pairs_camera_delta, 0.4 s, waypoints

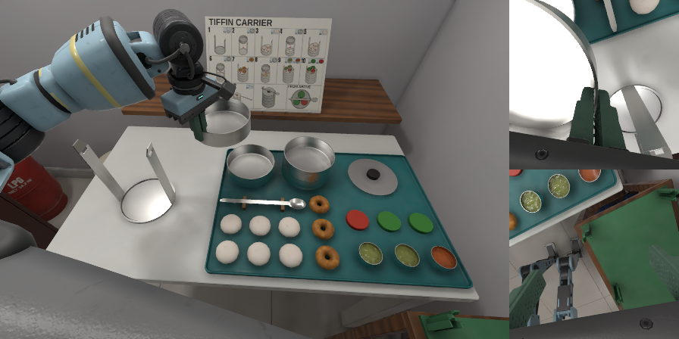R 401 102 248, 1 65 76, 96 20 -18, 110. L -128 -84 532, 0 64 77, -58 62 -53, 4. Base. Head 16 49. Camera 572, 0 -65 -76

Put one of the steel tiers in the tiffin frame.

R: position x=+0 y=+0 z=+0 | L: position x=-69 y=-4 z=-67 rotation rx=-0.3 ry=-8.2 rz=-10.0 grip=-3 | base forward=+0 left=+0 turn_left=+0.0 | head pan=-0.1 tilt=+0.0
